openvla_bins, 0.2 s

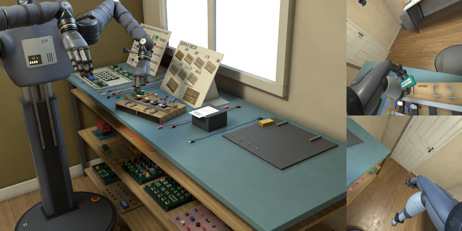R -318 -165 1370, 5 92 40, 53 31 -79, 96, tips 15 -12 123, 21 106 124, 4 106 125, -13 107 122, -28 104 102. L -158 -123 1829, 5 92 39, 24 -39 89, 24, tips 15 -27 124, 24 -65 126, 6 -66 125, -10 -43 56, -22 -41 51. Base. Camera 1544, -5 -92 -40

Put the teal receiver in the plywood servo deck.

128 128 128 128 128 128 255 128 128 128 128 128 128 128 128 128 128 128 128 128 128 128 104 130 158 130 173 147 23 128 128 128 128 128 128 128 128 128 128 128 128 128 128 128 128 128 128
